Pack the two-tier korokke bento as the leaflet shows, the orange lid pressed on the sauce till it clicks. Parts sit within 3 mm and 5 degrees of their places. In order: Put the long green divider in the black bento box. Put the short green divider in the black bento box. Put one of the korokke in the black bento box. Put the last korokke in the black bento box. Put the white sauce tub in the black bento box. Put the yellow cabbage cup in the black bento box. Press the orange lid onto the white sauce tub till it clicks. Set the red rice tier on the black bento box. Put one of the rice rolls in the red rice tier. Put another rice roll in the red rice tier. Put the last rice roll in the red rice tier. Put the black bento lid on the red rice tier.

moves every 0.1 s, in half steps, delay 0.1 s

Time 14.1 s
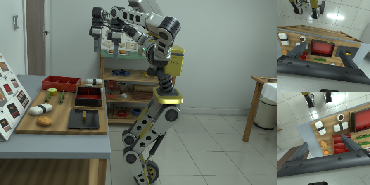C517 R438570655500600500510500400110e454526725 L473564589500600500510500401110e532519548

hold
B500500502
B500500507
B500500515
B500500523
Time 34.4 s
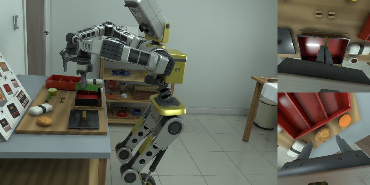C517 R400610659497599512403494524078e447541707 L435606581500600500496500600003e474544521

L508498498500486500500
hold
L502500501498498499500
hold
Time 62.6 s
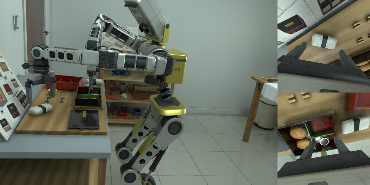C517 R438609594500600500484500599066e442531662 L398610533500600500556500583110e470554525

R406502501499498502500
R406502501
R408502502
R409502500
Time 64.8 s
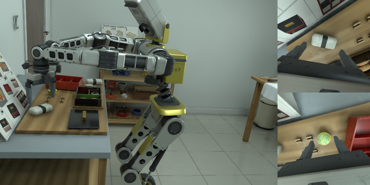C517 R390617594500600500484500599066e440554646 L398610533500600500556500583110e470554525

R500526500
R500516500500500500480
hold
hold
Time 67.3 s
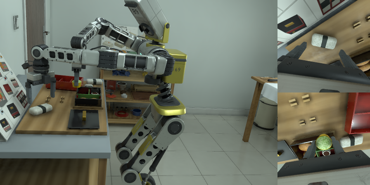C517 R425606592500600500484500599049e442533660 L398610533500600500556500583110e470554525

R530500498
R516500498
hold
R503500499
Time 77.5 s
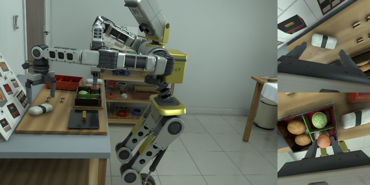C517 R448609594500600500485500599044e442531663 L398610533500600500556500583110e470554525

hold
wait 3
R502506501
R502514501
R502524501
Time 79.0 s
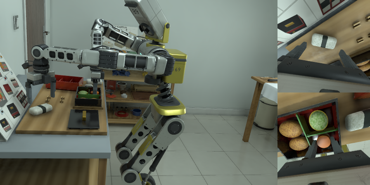C517 R448618594500600499484501599044e441536661 L398609533500600500556500583110e470554525

R500520500
R500520500
hold
hold
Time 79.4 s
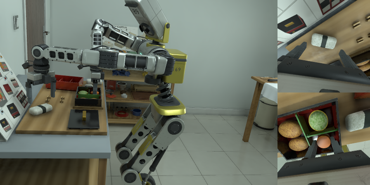C517 R448619595500600500485500599044e441536661 L398610533500600500556500583110e470554525

hold
R500512500
R500506500
R500502500
R500498500500500500510
R500498500500500500509
hold
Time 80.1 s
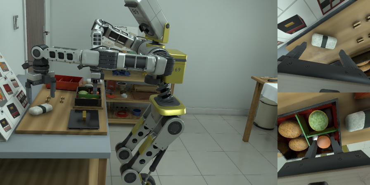C517 R448618594500600500484500599054e441536661 L398610533500600500556500583110e470554525

R500498500
hold
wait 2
R500494500
R500486500
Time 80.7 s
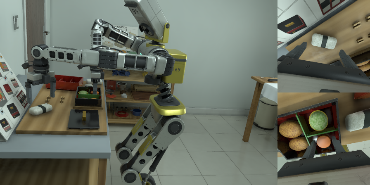C517 R448618594500600500484500599053e441536661 L398610533500600500556500583110e470554525

R502468501e509478504
R499454502500500500527
R495454504500496500500
R486464510500488500500
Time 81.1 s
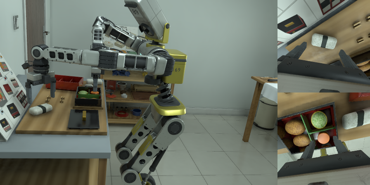C517 R448609595500600500483500599080e443531663 L398610533500600500556500583110e470554525

R467482524500474500500
R449496538502460501500
R435502548502448501500
R429502554501442498500
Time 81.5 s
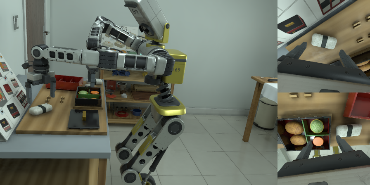C517 R437607602500600500456500590080e441533672 L398610533500600500556500583110e470554525

R428502555501440498500
R426502554500440500500
R426502554499440502500
R427502557500438500500
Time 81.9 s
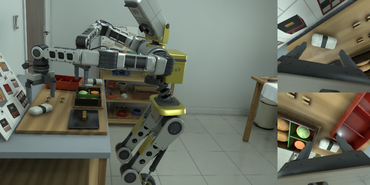C517 R423607613500600500425500566080e440538680 L398610533500600500556500583110e470554525

R427502557502438501500
R426502554502440501500
R431502550500444500500
R438502548500448500500e500512514
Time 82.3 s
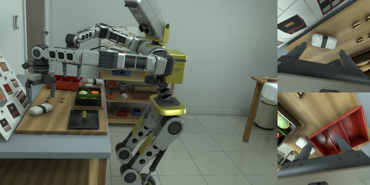C517 R407608625500600500404500527080e440543688 L398610533500600500556500583110e470554525

R453500536499460502500e501506510
R469500522499474502500e501502506
R483500511502486501500
R492500504
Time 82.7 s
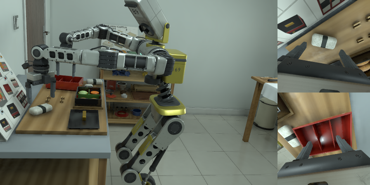C517 R398608632500600500400500500080e440545690 L398610533500600500556500583110e470554525

R499500502
hold
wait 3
R500506500
R500516500498498499500
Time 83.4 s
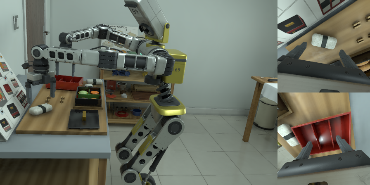C517 R398608632500600500400500500080e439545690 L398610533500600500556500583110e470554525

R502532501
R499542502
R500542500
R500536500
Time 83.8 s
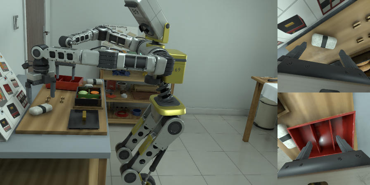C517 R398614632500600500400500499080e439548690 L398610533500600500556500583110e470554525

R500526500
R500516500500500500460
R501506498500500500460
R500500500500500500460
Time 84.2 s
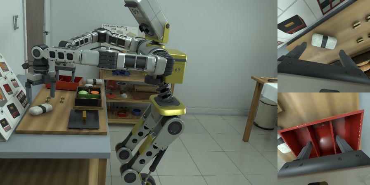C517 R397620632500600500400500499065e438551690 L398610533500600500556500583110e470554525

R500500500500500500490
R500500500500500500490
R500500500500500500490
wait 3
R500494500
R500484500
R501462498
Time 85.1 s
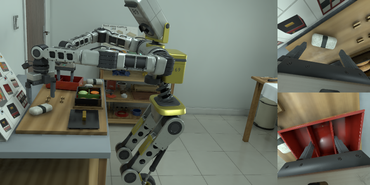C517 R397619632500600500400500499065e438550690 L398610533500600500556500583110e470554525

R503444495499504502500
R514436483499514502500
R528444468500526500500
R546462449501540498500
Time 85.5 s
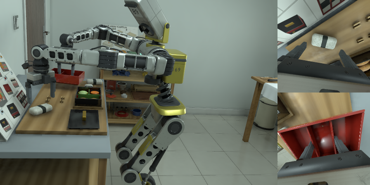C517 R401606628500600499400500510065e440544689 L398610533500600500556500583110e470554525

R557482435501552498500
R565494426500558500500e498474456
R567498424500562500500
R567498424500562500500
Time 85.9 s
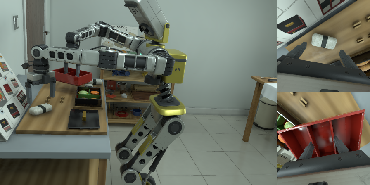C517 R414604613500600500413500550065e439539680 L398610533500600500556500583110e470554525

R567500424500562500500
R567500424500562500500
R565498426500560500500
R563498429500558500500
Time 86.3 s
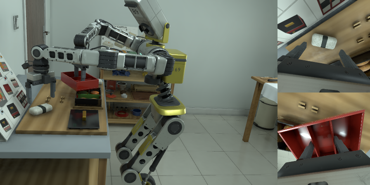C517 R429604597500600501445499584065e440535666 L398610533500600500556500583110e470554525

R558498433498554499500
R549498444498546499500
R539498456500536500500
R526500472500524500500e514488468
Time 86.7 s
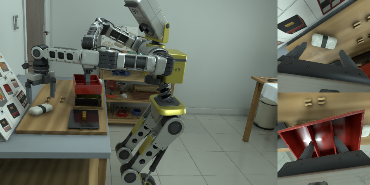C517 R439604585500600500474500597065e442533657 L398610533500600500556500583110e470554525

R514500483500514500500
R505498492499508502500
hold
hold
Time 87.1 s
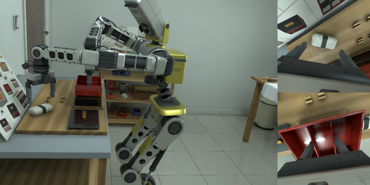C517 R442604582500600500484500599065e445531652 L398610533500600500556500583110e470554525

hold
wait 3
R502504501
R503510499
R501514498
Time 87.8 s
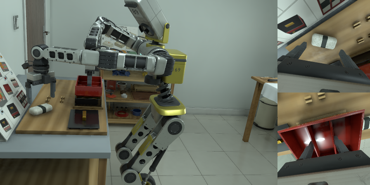C517 R442605582500600500484500599065e444532652 L398610533500600500556500583110e470554525

R500516500
R500512500
R500508500
R500504500
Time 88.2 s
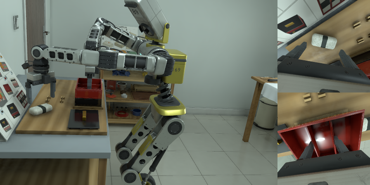C517 R442608582500600500484500599065e444533651 L398610533500600500556500583110e470554525

hold
hold
R500500500500500500511
hold
hold
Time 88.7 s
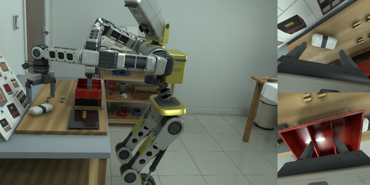C517 R442608582500600500484500599075e444534651 L398610533500600500556500583110e470554525

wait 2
R500494500
R500486500
R500468500
R500452500
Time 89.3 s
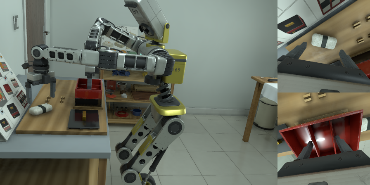C517 R443606582500600500484500599076e444532652 L398610533500600500556500583110e470554525

R499452502
R498464506501500498534
R497480522
R492494545500498500500
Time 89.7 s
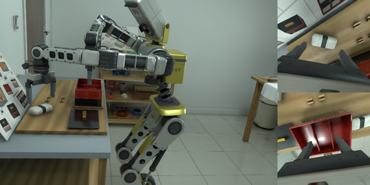C517 R442598582500600500484500599081e445529653 L398610533500600500556500583110e470554525

R486502572
R482502593500498500500
R481502602
R481502605501498498500
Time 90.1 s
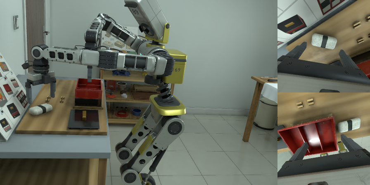C517 R439597600500600499483500598110e444528673 L398610533500600500556500583110e470554525

R482502601501496498500
R482502589e516502582
R487502568502498501500
R492502545
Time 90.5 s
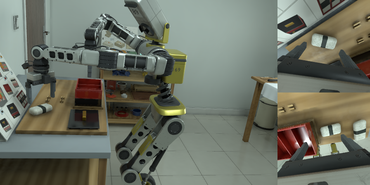C517 R435598618500600499481501598110e445528689 L398610533500600500556500583110e470554525

R495500523
R497500508
hold
R500500500
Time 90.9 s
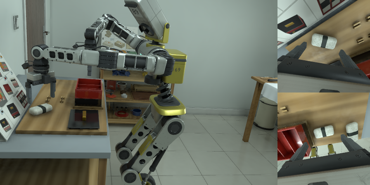C517 R434598625500600500480500598110e447529694 L398610533500600500556500583110e470554525

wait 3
R500518500
R500540500
R502562501
R503572499
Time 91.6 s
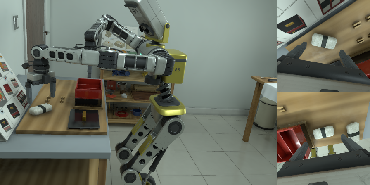C517 R434602625500600500480500598110e446531694 L398610533500600500556500583110e470554525

R500574500
R498566499
R500548500
R500530500500498500476
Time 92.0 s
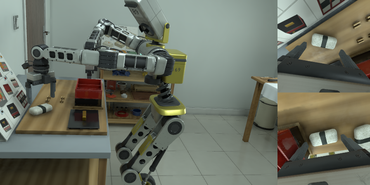C517 R434619625500600500480500598110e442539692 L398610533500600500556500583110e470554525

R500514500
R500502500500500500500
hold
hold
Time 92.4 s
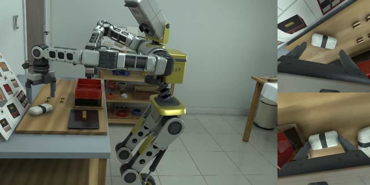C517 R434621625500600500480500598090e441539691 L398610533500600500556500583110e470554525

hold
hold
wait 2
R500496500
R500486500
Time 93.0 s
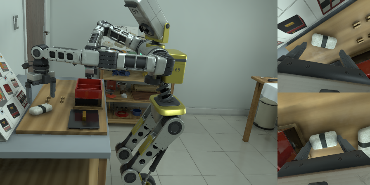C517 R434621625500600500480500598087e442539691 L398610533500600500556500583110e470554525

R500462500e510476507
R500440500
R500422500
R500414500
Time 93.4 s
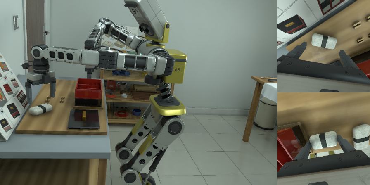C517 R434612625500600500480500598087e443535692 L398610533500600500556500583110e470554525

R501420496500496500500
R500434488500490500500
R503458473500474500500
R509480458500458500500
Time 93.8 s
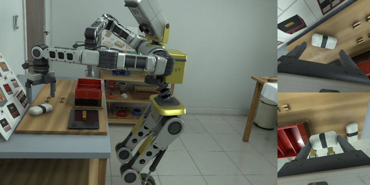C517 R434596623500600500474500597087e447529694 L398610533500600500556500583110e470554525

R511494447500446500500
R510498442500442500500e486502445
R511500440500440500500e487502444
R511500440500438500500e488508445
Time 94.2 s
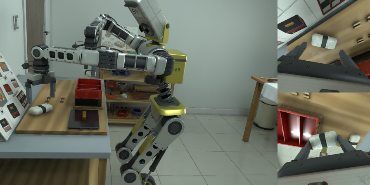C517 R437594610500600500433500574087e443529681 L398610533500600500556500583110e470554525

R511500440500438500500e490512446
R511500440500440500500e491512444
R511498440498440499500
R511498443498440499500
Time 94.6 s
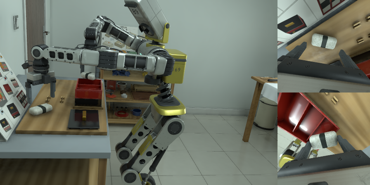C517 R439594597500600500407500536087e441532668 L398610533500600500556500583110e470554525

R510500444499442502500
R509500446499446502500
R507500457500456500500
R508500467500466500500
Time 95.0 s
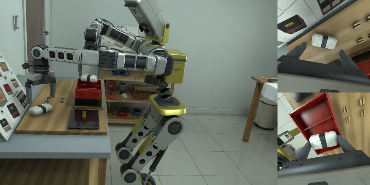C517 R441594586500600500400500501087e441534660 L398610533500600500556500583110e470554525

R505500477500476500500
R503498485500486500500
R500498493499494502500
hold
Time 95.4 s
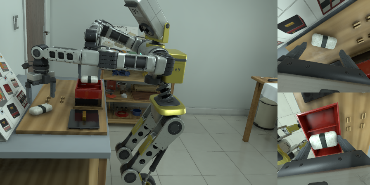C517 R442594582500600501401500485087e442536654 L398610533500600500556500583110e470554525

hold
R499500502498500499500
hold
hold
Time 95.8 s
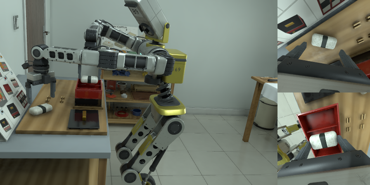C517 R442594582500600499401500484087e442536654 L398610533500600500556500583110e470554525

hold
R502506501504498501500 L500506500498498499500
R502514501507498500500 L500514500
R500524500504500501500 L500524500
